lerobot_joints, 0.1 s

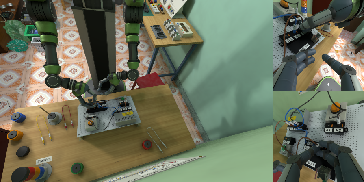R joints -6 -9 65 85 -72 2, 413 -9 91, 61 59 -53, 55 -80 -26, 0, tips 0 -5 144, 12 9 145, -12 -2 142. L joints 3 -15 63 72 -85 -20, 310 26 65, 53 -71 -46, -77 -63 10, 15, tips 0 17 145, 12 -15 146, -12 -16 147. Torso joints 828. Base. Camera 733 119 801, -49 16 -86, 9 99 13
{"right_j1.pos": -5.7, "right_j2.pos": -9.5, "right_j3.pos": 65.5, "right_j4.pos": 84.8, "right_j5.pos": -72.1, "right_j6.pos": 2.2, "right_grip.pos": 0, "right_thumb_x.pos": 0.0, "right_thumb_y.pos": -4.6, "right_thumb_z.pos": 144.1, "right_index_x.pos": 11.5, "right_index_y.pos": 9.3, "right_index_z.pos": 145.1, "right_middle_x.pos": -11.5, "right_middle_y.pos": -1.9, "right_middle_z.pos": 142.1, "left_j1.pos": 3.4, "left_j2.pos": -15.0, "left_j3.pos": 62.7, "left_j4.pos": 71.9, "left_j5.pos": -85.0, "left_j6.pos": -20.1, "left_grip.pos": 12, "left_thumb_x.pos": 0.0, "left_thumb_y.pos": 16.8, "left_thumb_z.pos": 145.2, "left_index_x.pos": 11.5, "left_index_y.pos": -15.3, "left_index_z.pos": 146.4, "left_middle_x.pos": -11.5, "left_middle_y.pos": -15.9, "left_middle_z.pos": 146.8, "t1.pos": 827.9, "forward.pos": 0.0, "left.pos": 0.0, "turn_left.pos": 0.0}

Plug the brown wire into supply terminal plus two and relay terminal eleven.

{"right_j1.pos": -5.9, "right_j2.pos": -8.4, "right_j3.pos": 63.5, "right_j4.pos": 85.0, "right_j5.pos": -71.6, "right_j6.pos": 1.6, "right_grip.pos": 0, "right_thumb_x.pos": 0.0, "right_thumb_y.pos": 20.4, "right_thumb_z.pos": 127.9, "right_index_x.pos": 11.5, "right_index_y.pos": -18.5, "right_index_z.pos": 128.5, "right_middle_x.pos": -11.5, "right_middle_y.pos": -15.8, "right_middle_z.pos": 133.3, "left_j1.pos": 3.4, "left_j2.pos": -15.0, "left_j3.pos": 62.8, "left_j4.pos": 71.8, "left_j5.pos": -85.1, "left_j6.pos": -19.9, "left_grip.pos": 12, "left_thumb_x.pos": 0.0, "left_thumb_y.pos": 17.1, "left_thumb_z.pos": 145.0, "left_index_x.pos": 11.5, "left_index_y.pos": -14.9, "left_index_z.pos": 146.4, "left_middle_x.pos": -11.5, "left_middle_y.pos": -15.4, "left_middle_z.pos": 146.1, "t1.pos": 827.4, "forward.pos": 0.1, "left.pos": 0.1, "turn_left.pos": 0.0}
